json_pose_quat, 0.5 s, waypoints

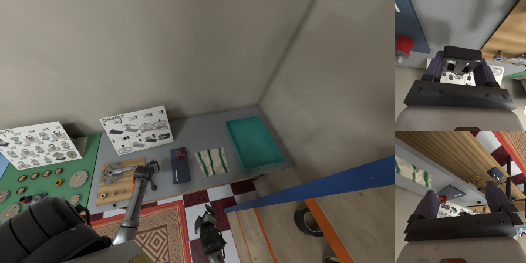R 238 16 129, 30 36 -88, -94 -2 -33, 94. L 263 419 110, 28 30 -91, -74 67 0, 61. Base. Head 35 57. Camera 217 40 949, 44 31 -84, 58 -81 0
{"right": {"position": [0.238, 0.016, 0.129], "rotation": [0.244, -0.715, 0.656, 0.011], "gripper": 0.094}, "left": {"position": [0.263, 0.419, 0.110], "rotation": [0.192, -0.395, 0.894, 0.082], "gripper": 0.061}, "base": [0.000, 0.000, 0.000], "head": [0.619, 0.999]}

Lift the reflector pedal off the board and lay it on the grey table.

{"left": {"position": [0.269, 0.426, 0.053], "rotation": [0.192, -0.396, 0.894, 0.083], "gripper": 0.051}, "head": [0.621, 1.000]}
